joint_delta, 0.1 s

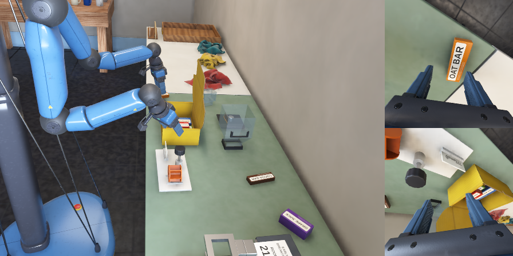R joints 12 -9 123 22 -87 -37, 469 -215 156, 49 27 -83, -48 88 0, 66. L joints 11 17 81 1 -86 -7, 578 311 61, 21 2 -98, -8 100 0, 62. Torso joints 746. Base. Camera 102 -1212 837, 35 77 -54, 93 -36 9

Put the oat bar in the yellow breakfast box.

R500502497500500500500 L519504455502540487500 B500500500
